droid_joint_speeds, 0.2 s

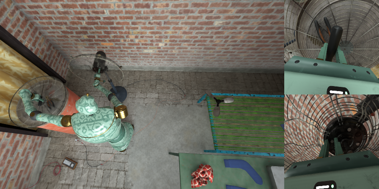R joints 56 -18 -47 38 -51 -65 47, 713 18 1059, 98 -21 4, 12 39 -91, 18. L joints 107 76 -100 52 129 -114 13, 402 684 1083, 0 0 -100, 1 100 0, 26. Torso joints 379. Base. Camera -298 -416 2359, 40 -3 -91, -17 -98 -4

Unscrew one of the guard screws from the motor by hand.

[-0.05, -0.09, 0.26, -0.05, -0.31, 0.10, 2.03, 0.84, 0.00, 0.00, 0.00, -0.01, 0.00, 0.00, -0.01, 1.00, 0.000, 0.000, 0.000, 0.00]
